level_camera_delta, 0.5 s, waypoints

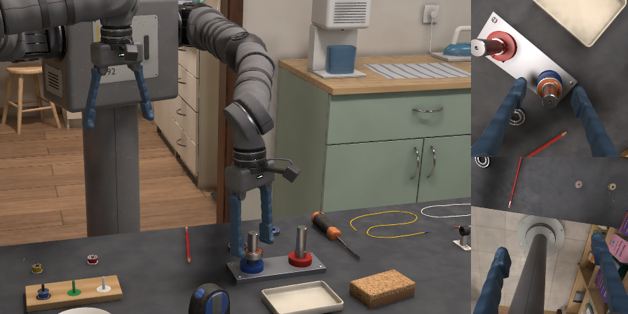R -235 400 1424, 0 100 0, -81 0 -59, 124. L 49 599 1258, 6 100 -5, -67 0 -74, 70. Camera 668, 1 32 95, 100 -3 0

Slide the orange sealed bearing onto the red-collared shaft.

R500500500 L500517500500500500460
